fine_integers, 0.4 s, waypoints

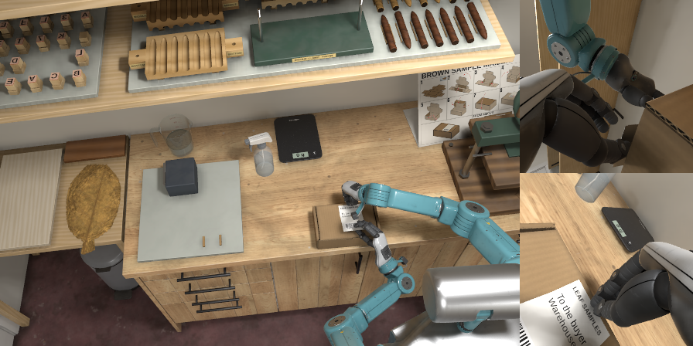R 604 -59 90, 0 0 -100, 100 7 0, 0, tips 13 44 123, 21 48 124, 5 50 125. L 495 -28 115, 93 31 -17, -22 13 -97, 25, tips 19 -24 126, 21 -64 125, 4 -64 125. Base. Camera -90 483 1676, 51 -17 -84, -43 -90 -8
60366,-5926,8989,21416,22957,76,0,1271,4381,12341,2060,4795,12446,494,4951,12484,49504,-2764,11500,-13561,11925,-7605,2503,1937,-2358,12560,2149,-6356,12525,450,-6367,12544,0,0,0

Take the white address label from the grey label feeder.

59788,-6028,10469,21518,22895,65,0,1764,6847,11223,1963,3322,11755,504,4142,12050,49537,1833,12693,-13570,11910,-7575,2548,1161,-2484,12415,2149,-6856,12525,450,-6867,12544,4,18,0
